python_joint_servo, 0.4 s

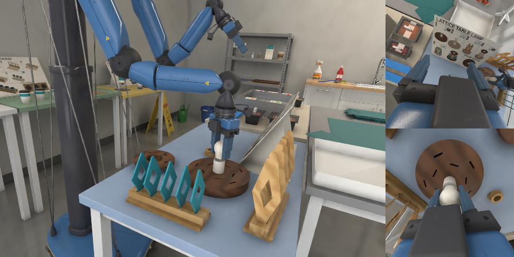R joints -4 19 71 0 -90 137, 547 -184 105, 0 0 -100, -72 69 0, 44. L joints -2 18 128 0 -105 0, 581 200 436, 65 -2 -76, -3 -100 0, 94. Torso joints 793. Camera 580 -894 409, -17 94 -31, 98 20 7
right.servo_j([-0.067, 0.327, 1.244, 0.001, -1.572, 2.398])
right.gripper.move(0.044)
left.servo_j([-0.031, 0.312, 2.232, 0.001, -1.831, 0.002])
left.gripper.move(0.094)
torso.move(0.793)

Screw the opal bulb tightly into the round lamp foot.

right.servo_j([-0.067, 0.328, 1.235, 0.002, -1.564, 2.885])
right.gripper.move(0.059)
left.servo_j([-0.031, 0.313, 2.230, 0.001, -1.831, 0.002])
